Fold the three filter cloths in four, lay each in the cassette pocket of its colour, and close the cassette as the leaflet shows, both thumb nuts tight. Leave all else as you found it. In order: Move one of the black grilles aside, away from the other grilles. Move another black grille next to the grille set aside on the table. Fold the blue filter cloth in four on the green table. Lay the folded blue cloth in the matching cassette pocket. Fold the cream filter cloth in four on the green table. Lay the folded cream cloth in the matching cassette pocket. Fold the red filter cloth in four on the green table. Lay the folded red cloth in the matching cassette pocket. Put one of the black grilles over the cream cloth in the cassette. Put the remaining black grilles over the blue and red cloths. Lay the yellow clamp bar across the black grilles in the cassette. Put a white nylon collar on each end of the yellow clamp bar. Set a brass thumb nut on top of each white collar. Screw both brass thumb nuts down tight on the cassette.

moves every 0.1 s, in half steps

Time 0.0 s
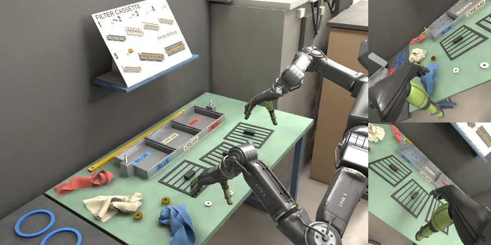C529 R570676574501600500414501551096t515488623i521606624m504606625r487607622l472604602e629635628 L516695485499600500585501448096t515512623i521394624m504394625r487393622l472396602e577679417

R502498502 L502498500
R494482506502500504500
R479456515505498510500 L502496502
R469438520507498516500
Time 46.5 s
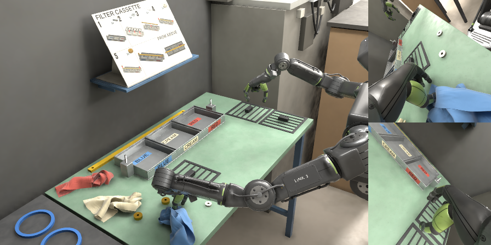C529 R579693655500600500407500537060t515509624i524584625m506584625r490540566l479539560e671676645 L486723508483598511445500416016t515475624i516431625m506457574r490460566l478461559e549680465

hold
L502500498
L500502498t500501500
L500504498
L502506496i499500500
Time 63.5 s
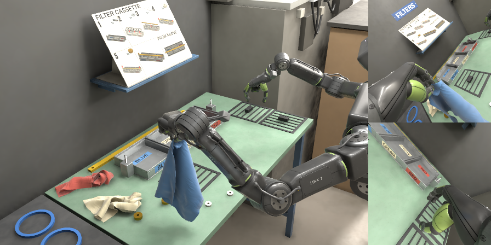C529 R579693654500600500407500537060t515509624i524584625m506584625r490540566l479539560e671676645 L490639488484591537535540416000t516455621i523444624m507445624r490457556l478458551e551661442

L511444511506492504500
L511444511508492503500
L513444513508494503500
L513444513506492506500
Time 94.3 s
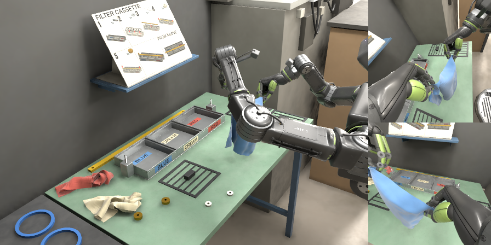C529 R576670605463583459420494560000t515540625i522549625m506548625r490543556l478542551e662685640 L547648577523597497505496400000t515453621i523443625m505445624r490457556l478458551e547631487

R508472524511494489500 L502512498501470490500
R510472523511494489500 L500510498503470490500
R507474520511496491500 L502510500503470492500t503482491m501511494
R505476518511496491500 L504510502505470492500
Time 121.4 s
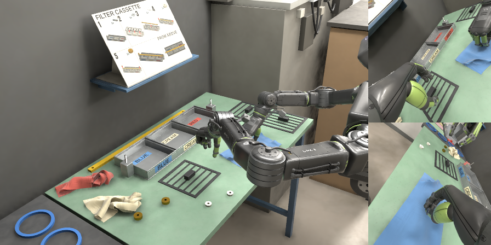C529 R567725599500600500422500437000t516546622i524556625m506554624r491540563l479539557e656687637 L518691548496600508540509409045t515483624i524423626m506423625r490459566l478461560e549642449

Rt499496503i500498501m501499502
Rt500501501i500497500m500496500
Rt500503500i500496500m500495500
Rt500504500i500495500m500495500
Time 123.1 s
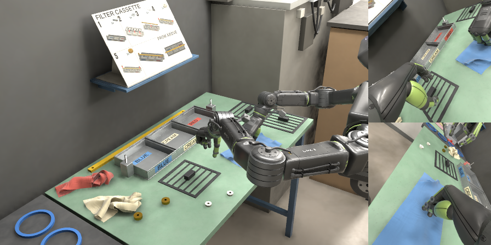C529 R567725599500600499422500437000t516552623i527547625m505539621r490540558l479540553e656687637 L518691548496600508540509409045t515483624i524423626m506423625r490459566l478461560e549642449

hold
Rt502523488r500501499
R502496500t501512494i495494497m500502500r500500501l500500501
R502494500t500501498i496498499m501507502r500499503l500499503
R502492500t499478502i498512501m501520504r500499508l501498507
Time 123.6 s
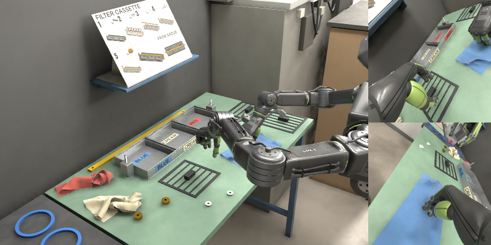C529 R567724599500600500422500437000t516553622i525549625m505541621r490541558l478541552e656686637 L518691548496600508540509409045t515483624i524423626m506423625r490459566l478461560e549642449

Rt499464503i500525501m501535505l501498506
R502496500t500465504i500525501m502535506r500500504l500499504
Rt498469504i500518500m501529506r500500502l500500502
R502500500t499487499i499510499m500511500r500500502
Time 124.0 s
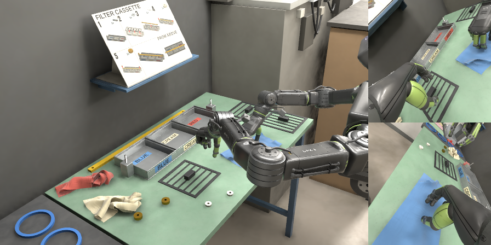C529 R567724599500600500422500437039t515520625i525574626m507574625r490540565l479539559e656686637 L518691548496600508540509409045t515483624i524423626m506423625r490459566l478461560e549642449

R502502500t500494499
R502504500
R502506500
R502506498
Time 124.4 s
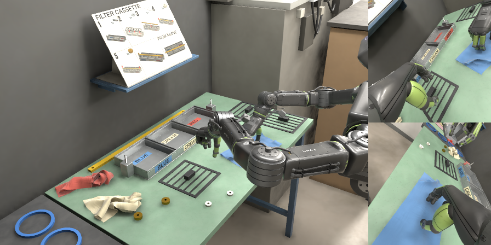C529 R567725599500600499422500437049t515515624i524579625m506579625r490540566l479539559e656687637 L518691548496600508540509409045t515483624i524423626m506423625r490459566l478461560e549642449

R502506500
Ri500501500m500501500
L502498502
hold
Rm500502501
Rt500501500m500501500
Rt500507500i499497500m500497500r500500499
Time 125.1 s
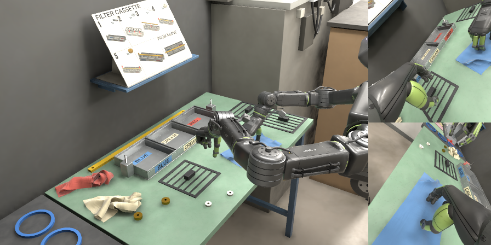C529 R567725599500600499422500437049t515514624i524579625m506579625r490540566l479539559e656687637 L519691548496600508540509409045t515483624i524423626m506423625r490459566l478461560e549642449

Rt500513499i499494500m500494499r500500497l500500497
Rt501518498i499492499m500492499l501500497
Rt501517497i500491499m500492499r500500497
Rt501509498i500493499r500500497l501501497
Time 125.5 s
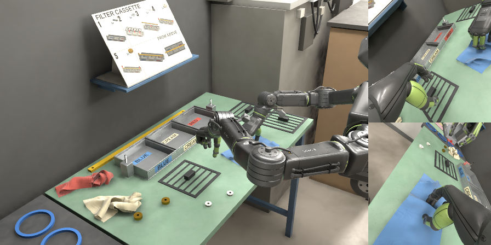C529 R566725599500600499422499437026t516530622i523572624m506571624r490540563l479539557e655687637 L519691548496600508540509409045t515483624i524423626m506423625r490459566l478461560e549642449

Rt500501500i500495500
Rr500500498l500500498
Rt499495502i500500501m500501501r500501500l501500501
Rt499491502i500504501m500504501r500500502l500500503
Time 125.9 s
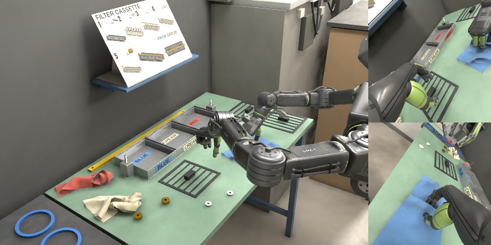C529 R566725599500600499422499437023t516531623i523568625m506569624r490540561l479540555e656687637 L519691548496600508540509409045t515483624i524423626m506423625r490459566l478461560e549642449

Rt499488502i501506501m500505502 L502498500
Rt499489501i501506501r500500502l500500503
Rt500490501i501506501m500503501r500500502l500500502
R504506500t500492501m500503501r500500502
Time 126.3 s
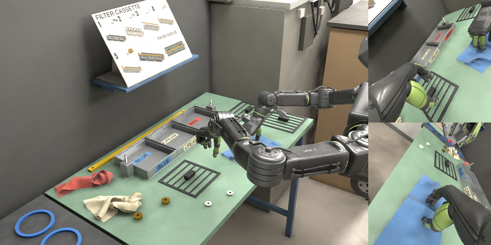C529 R567725599500600499422499437037t515520624i524573625m506573625r490540564l479540558e656687637 L519691548496600508540509409045t515483624i524423626m506423625r490459566l478461560e549642449

Ri500504500m500503500r500500502l500499501
Rt501500500i500501500m499500500r500500502
Rt500502500i500499500m500499500
Rt501508499i500495499m500496499r500500499
Rt501516497i499492499m500493498r500500497l500501498
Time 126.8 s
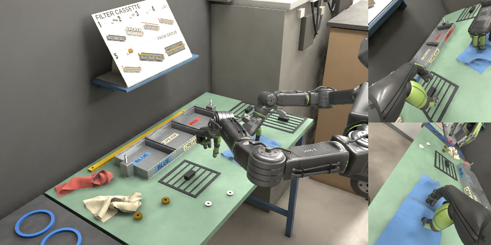C529 R567725599500600500422500437035t515522624i524572625m506572625r490540565l479539559e656687637 L519691548496600508540509409045t515483624i524423626m506423625r490459566l478461560e549642449

Rt502523495i499489498m500490497l501500497
Rt502523493i499489498m500489497r500500497l501501497
Rt501512497m500493499r500500497l501501498
Rt500501501i500497500m500497501l500500498
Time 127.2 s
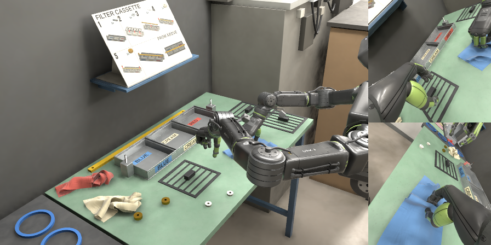C529 R567725599500600499422500437003t517543619i523561623m506561622r490540561l479540556e656687637 L519691548496600508540509409045t515483624i524423626m506423625r490459566l478461560e549642449

Rt500496502i500500501m500500501
Rt499491503i501503501m500504501r500500502l501499501
Rt499486504i501507502m500507502l500500502
Rt499486503i501508502m500507502l500500502
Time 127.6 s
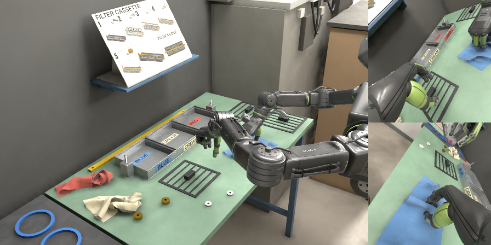C529 R567725599500600499422499437012t516536622i523562624m506564624r491540562l479539556e656687637 L519691548496600508540509409045t515483624i524423626m506423625r490459566l478461560e549642449

Rt499488502i501508502m500506502r500500502l500500502
Rt499489501i501507501m500504501l500500502
Rt499491501m500503501r500500502
Rt500493501i500505501m500503501r499500502l500500502
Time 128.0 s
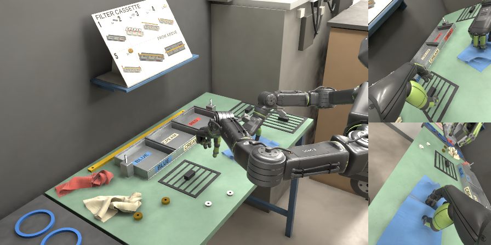C529 R567725599500600499422499437031t515524624i524569625m506569625r491540565l479539559e656687637 L519691548496600508540509409045t515483624i524423626m506423625r490459566l478461560e549642449

Rt501504500i500499500m500499500l500500501
Rt502516497i499493499m500494498r500501499l500500499
Rt503526493i499488497m499489496r500500497l501500497
Rt503526491i499488497m499488496
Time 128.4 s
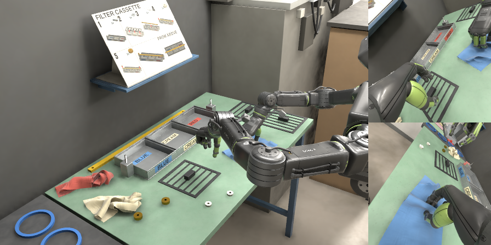C529 R567725599500600499422500437005t517541620i523561623m506561622r490540564l479539557e656687637 L518691548496600508540509409045t515483624i524423626m506423625r490459566l478461560e549642449

Rt501517493i499491497m500491497r500500497l501501497
Rt500507498i499495499m500496499r500500497
Rt500502500i500497500m500498500l500500498
Rt499499502i500499501m500500501r500500497l500500498
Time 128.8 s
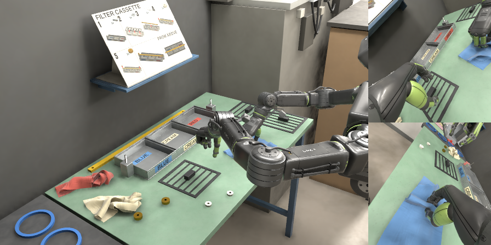C529 R567725599500600499422499437001t517544620i523559623m506559622r490540561l479540555e656687637 L519691548496600508540509409045t515483624i524423626m506423625r490459566l478461560e549642449

Rt499497502m500500501l500500498
Rt499496502i500500501m500500501r500501497l500501498
Rt499496502m500500501
Rt499495502i501501501m500501501r500502500
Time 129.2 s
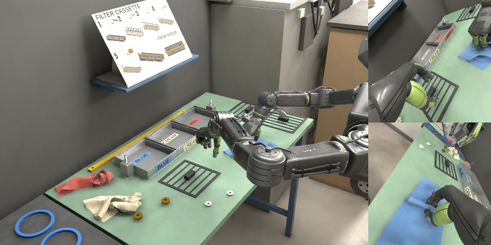C529 R567725599500600499422499437004t516540622i523559624m506559624r490541558l479541552e656687637 L519691548496600508540509409045t515483624i524423626m506423625r490459566l478461560e549642449

Ri501502501r500501502l500500501
Rr500500503l500500502
Rt500496501r500499503l500499503
Rm500501501l500500502
Rt500495501i500502501r500500502l500500502
R504504500t500499501r500499505l501499504
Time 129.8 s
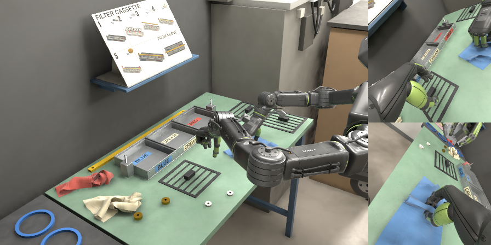C529 R567725599500600499422499437007t515537623i523559624m506560624r490541562l478540556e656687637 L519691548496600508540509409045t515483624i524423626m506423625r490459566l478461560e549642449

Rt500504499i500499500m500499499r500500503l501499503
Rt501510497i500497499m500496498r500500498l501500499
Rr500500497
R504502500t501512495i499495498m500494498r500500497
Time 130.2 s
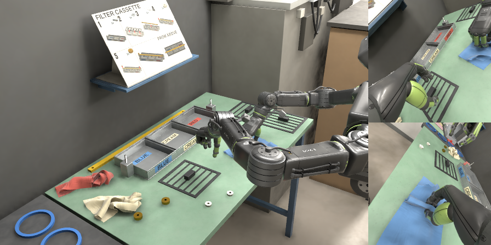C529 R567725599500600499422499437001t516542622i523558624m506558623r491541562l479540556e656687637 L519691548496600508540509409045t515483624i524423626m506423625r490459566l478461560e549642449

Rt502519491i498491496m500491496r500500497l500500498
Rt502519491l500500498
R502500502t503519491i499491497r499500497l500500498
Rr499501497l500501498
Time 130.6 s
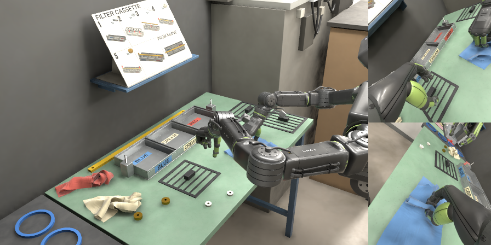C529 R567725599500600499422500437000t516543622i523557624m507557623r490540559l479540554e656687637 L519691548496600508540509409045t515483624i524423626m506423625r490459566l478461560e549642449

Ri499490497m499491496l500501498
Rt502519491l500501498
Rt502520491r500501499
R504500500i498490496m499491496l500501499
Rm499490496r500501499
Ri498489496r500501499
R502496500t503521490r500501499
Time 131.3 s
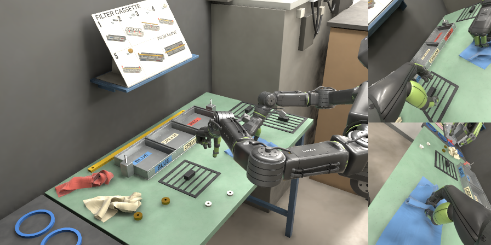C529 R567725599500600499422500437000t516543622i523557624m507556624r490542556l478542551e656687637 L519691548496600508540509409045t515483624i524423626m506423625r490459566l478461560e549642449

R502486500
R502476500
R502472500m499490495
R502472500
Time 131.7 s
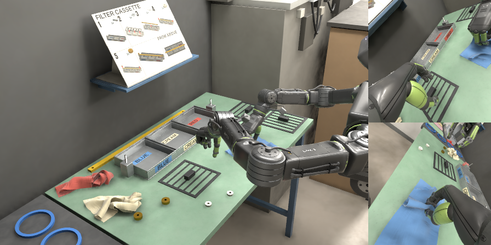C529 R567721599500600499422500437000t516543622i523557624m507556624r490543556l478542551e655685637 L519691548496600508540509409045t515483624i524423626m506423625r490459566l478461560e549642449

R502472500
R502472500
R502468498
R502464498e494480506
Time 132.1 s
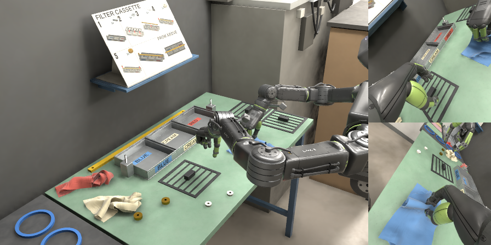C529 R567715599500600500422500437000t516543622i523557624m507556624r490543556l478542551e654683638 L519691548496600508540509409045t515483624i524423626m506423625r490459566l478461560e549642449

R502462500
R502464502
R502464500
R502470498
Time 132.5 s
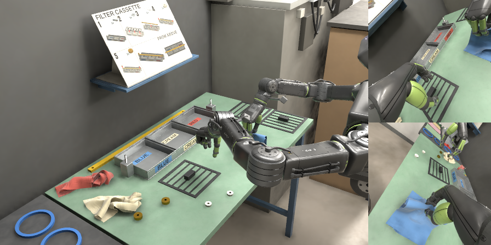C529 R567708599500600500422500437000t515543622i523557624m507556624r490543556l478542551e653679639 L519691548496600508540509409045t515483624i524423626m506423625r490459566l478461560e549642449

hold
R502494500
hold
hold
hold
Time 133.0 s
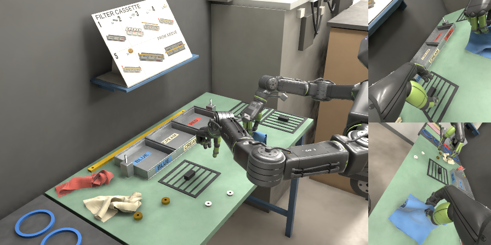C529 R567706599500600500422500437000t515543622i523557624m507556624r490543556l478542551e653678639 L519691548496600508540509409045t515483624i524423626m506423625r490459566l478461560e549642449

R502480500
R502460500
R502450498
R502452498
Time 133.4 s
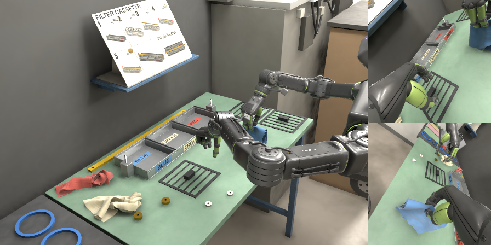C529 R567698599500600500422500437000t515543622i523557624m507556624r490543556l478542551e651675640 L519691548496600508540509409045t515483624i524423626m506423625r490459566l478461560e549642449

R502452500
R502454500500502500500
R496466502500512500500
R488478503500522500500
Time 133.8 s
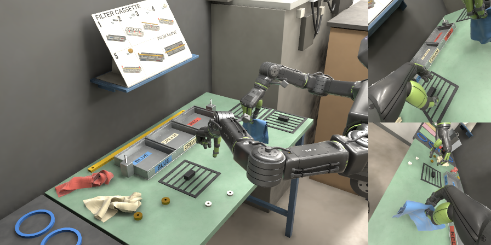C529 R566690600500600500419500442000t515543622i523557624m507556624r490543556l478542551e649671640 L519691548496600508540509409045t515483624i524423626m506423625r490459566l478461560e549642449

R484484503500526500500
R484486505500526500500
R484486505500526502500
R486484503500526502500
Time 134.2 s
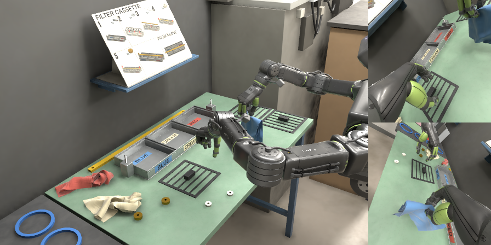C529 R562687601500600500409500459000t515543622i523557624m507556624r490543556l478542551e647669640 L518691548496600508540509409045t515483624i524423626m506423625r490459566l478461560e549642449

R486484503500526500500
R484486505500526500500
R484486505500526500500
R486484503500526500500
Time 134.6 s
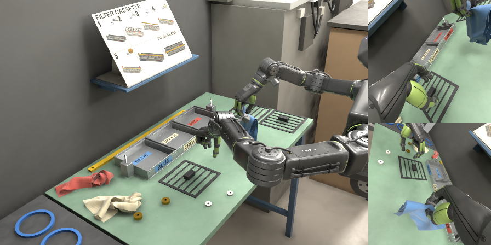C529 R558685602500600499402500478000t515544622i523557624m507556624r490543556l478542551e644667639 L519691548496600508540509409045t515483624i524423626m506423625r490459566l478461560e549642449

R486484503500526502500
R486484505502526502500
R484486505502526500500
R486486503500526500500e479482491
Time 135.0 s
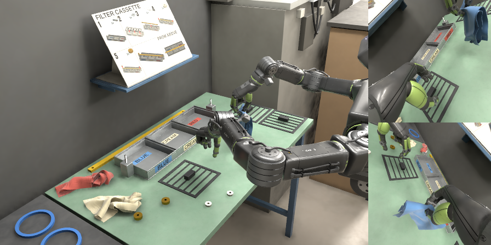C529 R554682603500600500400500498000t515544622i523557624m507556624r490543556l478542551e641665637 L519691548496600508540509409045t515483624i524423626m506423625r490459566l478461560e549642449

R492490503
hold
R504498500500500500500
hold
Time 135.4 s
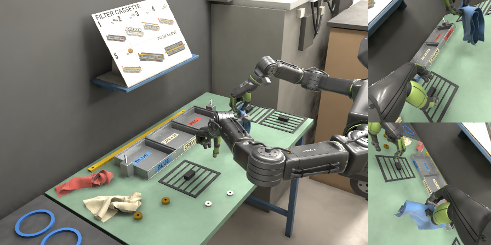C529 R554681603500600500400500502000t515544622i523557624m507556624r490543556l478542551e639663637 L519691548496600508540509409045t515483624i524423626m506423625r490459566l478461560e549642449

hold
hold
hold
hold
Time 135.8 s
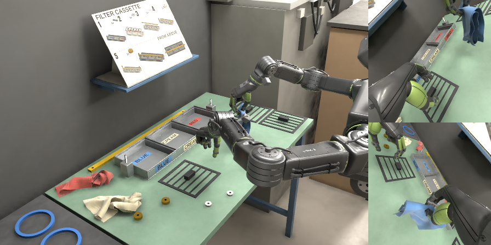C529 R554681603500600500400500502000t515544622i523557624m507556624r490543556l478542551e639663637 L518691548496600508540509409045t515483624i524423626m506423625r490459566l478461560e549642449

hold
hold
hold
hold
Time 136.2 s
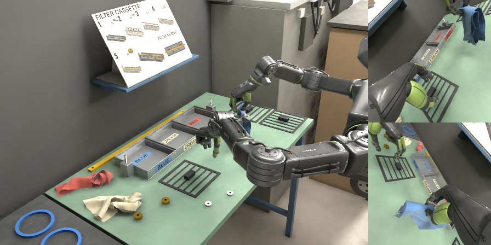C529 R554681603500600500400500502000t515544622i523557624m507556624r490543556l478542551e639663637 L518691548496600508540509409045t515483624i524423626m506423625r490459566l478461560e549642449

hold
hold
hold
hold
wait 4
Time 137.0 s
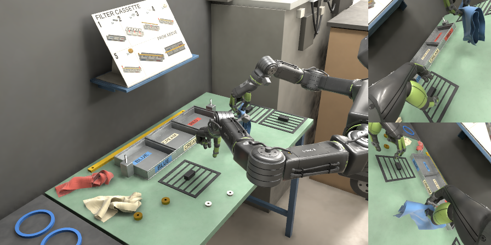C529 R554681603500600500400500502000t515544622i523557624m507556624r490543556l478542551e639663637 L518691548496600508540509409045t515483624i524423626m506423625r490459566l478461560e549642449

B503504500
B510511500
B518519500
B525527500
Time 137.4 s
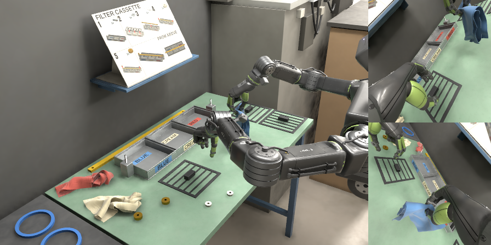C529 R549681602499600500400499502000t515544622i523557624m507556624r490543556l478542551e634663635 L514690547496600508540509409045t515483624i524423626m506423625r490459566l478461560e543642447

B531535500
B536541499
B540544499
B543547499
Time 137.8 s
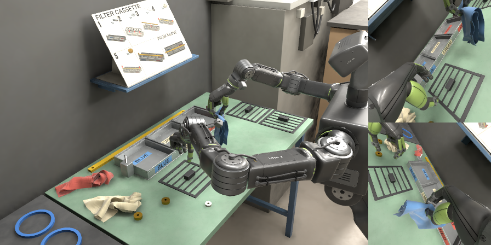C529 R526681595500600500400500502000t515544622i523557624m507556624r490543556l478542551e612663629 L491691540496600508540509409045t515483624i524423626m506423625r490459566l478461560e521642441

B545549500
B545549500
B543548500
R504496500 B540545499
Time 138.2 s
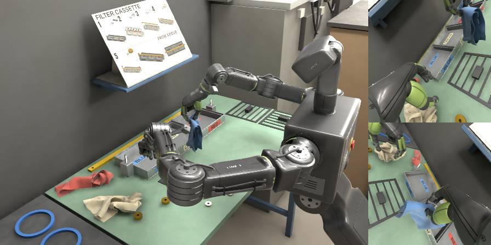C529 R499682587500600500400500502000t515544622i523557624m507556624r490543556l478542551e585663621 L463691532497600508540509409045t515483624i524423626m506423625r490459566l478461560e494642433

B536540499
B531534500
B525528500
B519521500
